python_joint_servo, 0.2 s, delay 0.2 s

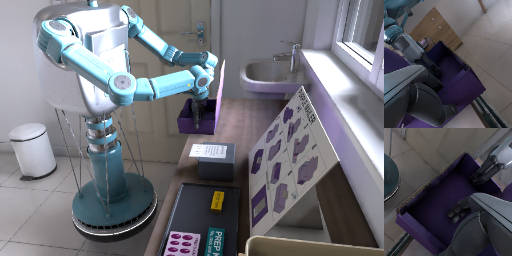R joints 65 9 -60 64 66 -81 -55, 525 -40 30, 5 -28 -96, -14 95 -29, 81, tips 14 -2 124, 20 96 125, 4 93 125. L joints 41 33 -36 90 77 -73 -54, 487 150 32, 2 -8 -100, -15 99 -8, 3, tips 14 -41 122, 17 -58 124, 4 -60 122. Torso joints 267. Base. Camera 870 -1091 586, -30 84 -46, 95 32 -4
right.servo_j([1.130, 0.157, -1.046, 1.124, 1.148, -1.420, -0.954])
right.gripper.move(0.081)
right.move_thumb(0.014, -0.002, 0.124)
right.move_index(0.020, 0.096, 0.125)
right.move_middle(0.004, 0.093, 0.125)
left.servo_j([0.712, 0.576, -0.627, 1.570, 1.337, -1.273, -0.946])
left.gripper.move(0.003)
left.move_thumb(0.014, -0.041, 0.122)
left.move_index(0.017, -0.058, 0.124)
left.move_middle(0.004, -0.060, 0.122)
torso.move(0.267)
base.move(0.000, 0.000, 0.000)

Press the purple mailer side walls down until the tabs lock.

right.servo_j([1.172, 0.064, -1.056, 0.929, 1.120, -1.383, -0.979])
right.gripper.move(0.079)
right.move_thumb(0.015, 0.000, 0.124)
right.move_index(0.021, 0.094, 0.125)
left.servo_j([0.814, 0.508, -0.644, 1.327, 1.384, -1.320, -1.128])
left.gripper.move(0.000)
left.move_thumb(0.020, -0.067, 0.109)
left.move_index(0.019, -0.039, 0.116)
left.move_middle(0.004, -0.057, 0.122)
torso.move(0.266)
